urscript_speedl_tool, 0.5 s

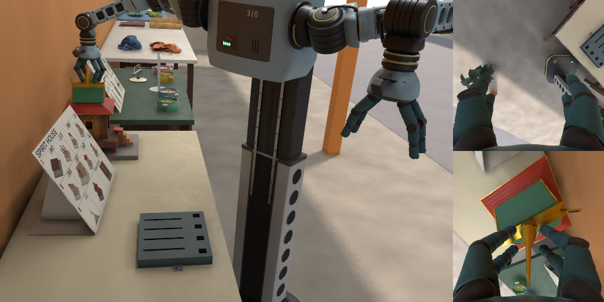R -519 455 1686, 1 100 0, -95 1 31, 35, tips 18 -26 131, 19 26 131, -19 26 131, -19 -26 131. L 313 284 746, 0 100 0, -75 0 66, 112, tips 19 66 131, 19 -66 131, -19 -66 131, -19 66 131. Base. Camera 1500, 2 40 92, 100 -6 0

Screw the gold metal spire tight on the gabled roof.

speedl(in_tool([0.019, 0.031, 0.000, 0.01, 0.00, -2.10]), a=5) # right
rq_move(174) # right
set_thumb([0.000, 0.000, 0.000]) # right
set_index([0.000, 0.000, 0.000]) # right
set_middle([0.000, 0.000, 0.000]) # right
set_ring([0.000, 0.000, 0.000]) # right
speedl(in_tool([0.000, 0.000, 0.000, 0.00, 0.00, 0.00]), a=5) # left
rq_move(0) # left
set_thumb([0.000, 0.000, 0.000]) # left
set_index([0.000, 0.000, 0.000]) # left
set_middle([0.000, 0.000, 0.000]) # left
set_ring([0.000, 0.000, 0.000]) # left
set_base([0.000, 0.000, 0.000])
